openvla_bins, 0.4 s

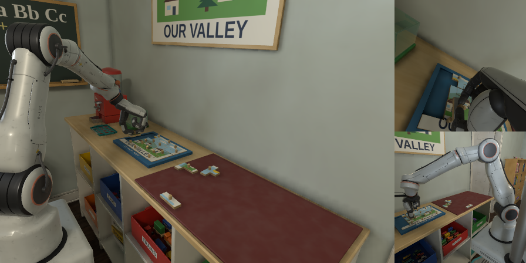R -309 15 1177, -5 94 33, 88 -11 46, 0, tips 24 52 154, 26 80 156, 9 64 89, -15 61 79, -31 59 72. Base. Camera 479, 5 -94 -33

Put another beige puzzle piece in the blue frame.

106 127 164 127 147 135 0 128 128 128 128 128 128 128 128 128 128 128 128 128 128 128 128 128 128
